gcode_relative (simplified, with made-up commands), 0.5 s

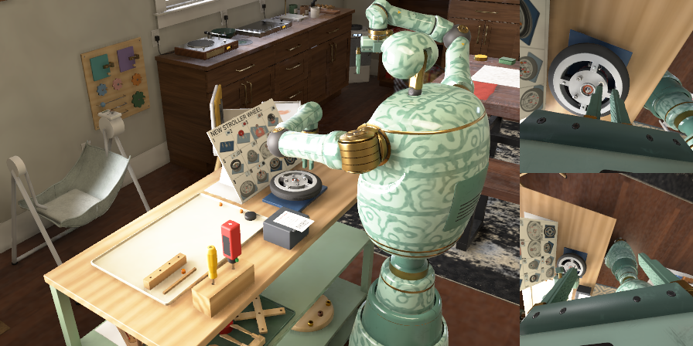R 408 -298 450, 0 0 -100, -74 -67 0, 110. L 480 -24 129, 1 1 -100, -96 -30 -1, 16. Base. Camera -722 1276 1050, 66 -58 -47, -67 -74 -3

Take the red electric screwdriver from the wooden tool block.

T1 G91 G1 X-0.1 Y-0.4 Z-0.1
M100 (base) -7.5 -100.8 9.7
